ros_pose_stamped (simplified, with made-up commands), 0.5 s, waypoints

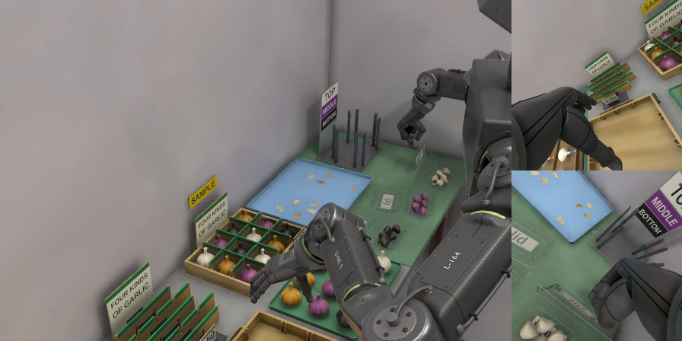R 201 -637 97, -33 9 -94, 91 -24 -34, 0, tips 17 37 67, 14 40 105, 5 36 63, -8 34 56, -19 33 50. L 437 180 198, 0 0 -100, -100 0 0, 81, tips 13 10 103, 18 -89 104, 3 -90 105, -11 -90 102, -24 -88 86. Base. Camera 264 1099 1033, 20 -83 -52, -98 -22 -3
right_pose: {position: {x: 0.2012, y: -0.6373, z: 0.0967}, orientation: {x: -0.782, y: -0.599, z: 0.104, w: 0.140}}
right_gripper: {position: 0.0000}
right_thumb: {thumb_x: 0.0174, thumb_y: 0.0369, thumb_z: 0.0674}
right_index: {index_x: 0.0145, index_y: 0.0400, index_z: 0.1046}
right_middle: {middle_x: 0.0049, middle_y: 0.0363, middle_z: 0.0628}
right_ring: {ring_x: -0.0081, ring_y: 0.0339, ring_z: 0.0556}
right_little: {little_x: -0.0189, little_y: 0.0329, little_z: 0.0498}
left_pose: {position: {x: 0.4370, y: 0.1799, z: 0.1981}, orientation: {x: 0.707, y: -0.707, z: -0.001, w: 0.001}}
left_gripper: {position: 0.0806}
left_thumb: {thumb_x: 0.0127, thumb_y: 0.0103, thumb_z: 0.1033}
left_index: {index_x: 0.0177, index_y: -0.0890, index_z: 0.1043}
left_middle: {middle_x: 0.0034, middle_y: -0.0895, middle_z: 0.1052}
left_ring: {ring_x: -0.0105, ring_y: -0.0901, ring_z: 0.1021}
left_little: {little_x: -0.0236, little_y: -0.0879, little_z: 0.0857}
base: {forward: 0.0000, left: 0.0000, turn_left: 0.000}

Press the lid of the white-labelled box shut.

right_pose: {position: {x: 0.1420, y: -0.6212, z: 0.0913}, orientation: {x: -0.793, y: -0.604, z: 0.050, w: 0.067}}
right_thumb: {thumb_x: 0.0173, thumb_y: 0.0368, thumb_z: 0.0672}
right_index: {index_x: 0.0146, index_y: 0.0401, index_z: 0.1042}
right_middle: {middle_x: 0.0052, middle_y: 0.0366, middle_z: 0.0630}
right_ring: {ring_x: -0.0082, ring_y: 0.0339, ring_z: 0.0556}
left_pose: {position: {x: 0.4363, y: 0.1804, z: 0.1984}, orientation: {x: 0.707, y: -0.707, z: 0.000, w: 0.000}}
